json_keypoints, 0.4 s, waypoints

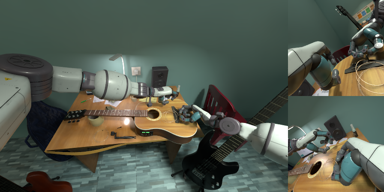R 632 -276 111, 17 88 -44, 98 -20 -4, 3, tips 24 41 133, 27 76 135, 9 54 93. L 746 -246 132, 13 -49 -86, -22 83 -51, 7, tips 24 -39 133, 27 -78 135, 9 -55 93. Base. Head -6 40. Camera 226 -9 635, 76 -8 -64, -10 -99 0
{"right": {"points": [611.9, -381.7, 163.6, 620.6, -273.4, 111.2, 643.5, -278.2, 110.3], "thumb": [23.8, 41.3, 133.0], "index": [26.6, 75.9, 135.3], "middle": [8.7, 54.5, 92.9]}, "left": {"points": [731.1, -186.5, 235.3, 743.3, -234.4, 125.1, 749.2, -256.7, 138.8], "thumb": [24.1, -38.8, 132.9], "index": [26.6, -77.6, 135.4], "middle": [8.6, -54.6, 92.6]}, "base": [0.0, 0.0, 0.000], "head": [-0.100, 0.700]}

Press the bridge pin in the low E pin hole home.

{"right": {"points": [613.2, -372.2, 174.7, 621.8, -263.6, 123.1, 644.9, -268.4, 122.2], "thumb": [23.7, 41.4, 133.0], "index": [26.0, 75.5, 135.6], "middle": [8.7, 54.5, 93.0]}, "left": {"points": [731.1, -186.3, 235.3, 743.4, -234.2, 125.1, 749.3, -256.5, 138.7], "index": [26.6, -77.7, 135.5], "middle": [8.6, -54.6, 92.7]}, "head": [-0.101, 0.700]}
